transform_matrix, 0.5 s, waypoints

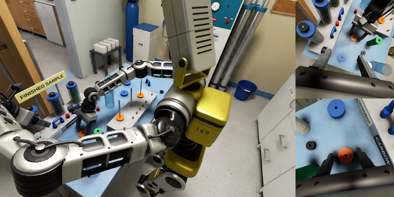R 475 204 37, 7 46 -88, 99 -16 0, 62. L 511 341 224, 8 -47 -88, -98 -18 0, 72. Base. Camera -17 498 717, 31 -69 -66, -88 -47 8
right matrix: 0.142 0.987 0.073 0.475 0.871 -0.159 0.464 0.204 0.470 -0.002 -0.883 0.037; gripper: 0.062
left matrix: 0.158 -0.984 0.083 0.511 -0.867 -0.178 -0.465 0.341 0.472 0.002 -0.881 0.224; gripper: 0.072
base: 0.000 0.000 0.000

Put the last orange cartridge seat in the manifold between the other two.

right matrix: 0.141 0.987 0.076 0.474 0.872 -0.160 0.463 0.204 0.469 0.001 -0.883 0.017; gripper: 0.057
left matrix: 0.158 -0.984 0.083 0.511 -0.867 -0.178 -0.465 0.341 0.473 0.002 -0.881 0.224
